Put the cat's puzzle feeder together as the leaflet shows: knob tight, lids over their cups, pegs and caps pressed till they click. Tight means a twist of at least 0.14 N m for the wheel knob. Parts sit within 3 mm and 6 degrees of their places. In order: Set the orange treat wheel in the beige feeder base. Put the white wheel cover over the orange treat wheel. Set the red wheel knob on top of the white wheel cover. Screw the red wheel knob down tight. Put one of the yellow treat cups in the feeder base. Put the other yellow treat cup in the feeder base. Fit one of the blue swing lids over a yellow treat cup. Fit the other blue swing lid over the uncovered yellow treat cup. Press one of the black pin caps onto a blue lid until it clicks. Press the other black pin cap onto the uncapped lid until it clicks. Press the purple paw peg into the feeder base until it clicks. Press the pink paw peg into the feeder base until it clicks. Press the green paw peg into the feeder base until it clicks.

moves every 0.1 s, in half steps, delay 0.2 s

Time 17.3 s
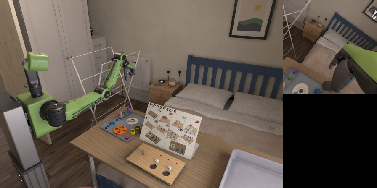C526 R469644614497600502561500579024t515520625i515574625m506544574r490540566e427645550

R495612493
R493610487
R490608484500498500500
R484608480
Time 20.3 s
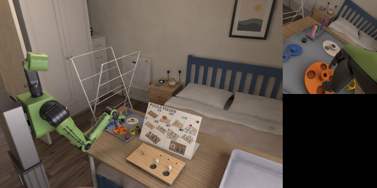C526 R447733582496600503560500580024t515520625i515574625m506544574r490540566e394722513

R501518502505510507500
R500530500503508503500
R500530500
R500524500
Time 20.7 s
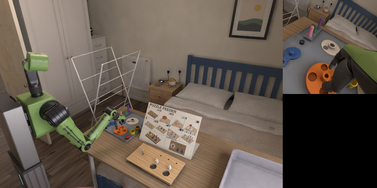C526 R447735583491599507566501575024t515520625i515574625m506544574r490540566e393723513

R500514500
hold
hold
Rt500506500i500496500
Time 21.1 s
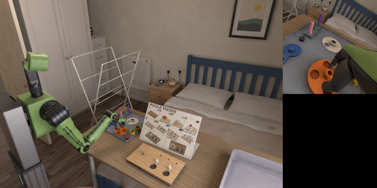C526 R447740583491599508567500574024t515520625i515574625m506544574r490540566e392724511

Rt500512500i500488500
Rt500504499i500497499
Rt501509497i501491497m500500498r500500498
Rt502520494i503481494m500500497r500500497
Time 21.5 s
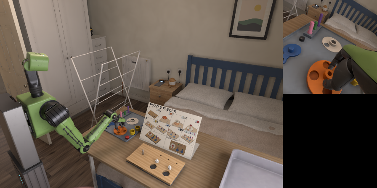C526 R447740583491599508567500574013t515528625i515567626m506544574r490540566e392724511

Rt502526492i503476492m500500497
Rt502524492m500500497r500500497
Ri503477492m500500497r500500497
Rm500500497
